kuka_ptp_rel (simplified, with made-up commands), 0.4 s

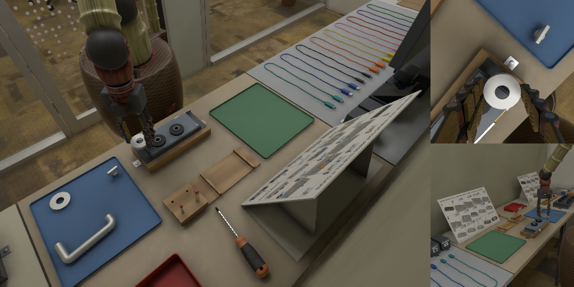R joints 39 -16 55 100 -1 40 21, 353 -264 915, 0 -2 -100, -86 -51 1, 51. Torso joints 185. Base. Camera 826 -517 1479, -39 50 -77, 80 60 -1

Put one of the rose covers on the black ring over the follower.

PTP_REL {A1 -12.91, A2 -3.12, A3 -0.44, A4 3.91, A5 -0.07, A6 -0.36, A7 12.97}
GRIP(41.6)
